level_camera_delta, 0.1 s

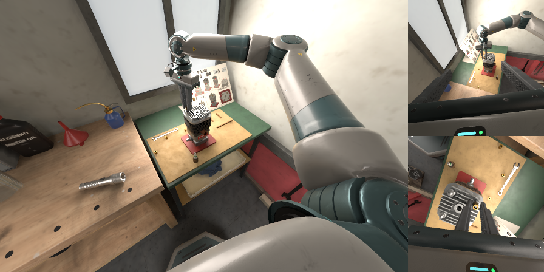R -81 390 559, 0 100 0, -78 0 63, 21. L -363 -8 229, 45 52 72, 85 1 -53, 128. Base. Head -24 47. Camera 642, 0 73 68, 100 0 0

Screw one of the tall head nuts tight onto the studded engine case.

R500501500500429500500 L500500500500500500500 B500500500
